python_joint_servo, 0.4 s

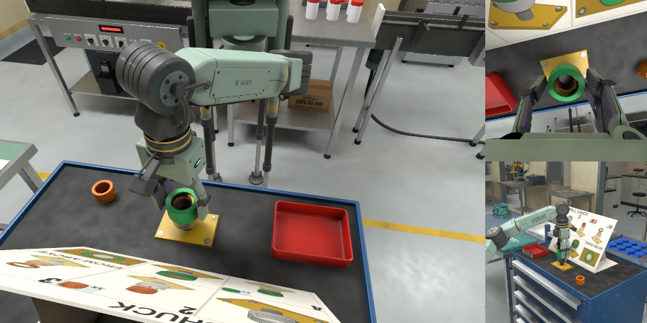R joints -18 114 79 61 73 110 -20, 798 -153 82, 0 0 -100, -46 -89 0, 68. Torso joints 583. Base. Camera 1113 -79 504, -70 7 -71, 8 100 2
arm.servo_j([-0.322, 1.987, 1.380, 1.057, 1.281, 1.924, -0.346])
arm.gripper.move(0.068)
torso.move(0.583)
base.move(0.000, 0.000, 0.000)

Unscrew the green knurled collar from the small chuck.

arm.servo_j([-0.312, 1.953, 1.326, 1.053, 1.334, 1.959, 0.568])
